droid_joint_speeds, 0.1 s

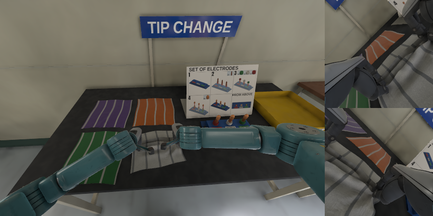R joints 72 29 -93 113 25 -81 87, 471 -66 27, 3 0 -100, 100 6 3, 0, tips 13 34 123, 21 43 123, 4 45 125. L joints 35 27 -54 122 5 -94 62, 447 112 26, 3 0 -100, -100 -6 -3, 0, tips 16 -22 124, 19 -35 119, 5 -35 119. Torso joints 298. Base. Head 0 43. Camera 155 0 538, 73 0 -68, 0 -100 0

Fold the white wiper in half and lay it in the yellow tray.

[0.08, 0.03, 0.07, 0.10, 0.10, -0.09, -0.03, 1.00, 0.000, 0.000, 0.000, 0.000, 0.000, 0.000, 0.000, 0.000, 0.000, 0.21, 0.05, -0.10, 0.11, 0.15, -0.17, 0.12, 1.00, 0.000, 0.000, 0.000, 0.000, 0.000, 0.000, 0.000, 0.000, 0.000, -0.011, 0.000, 0.000, 0.00, 0.00, 0.00]
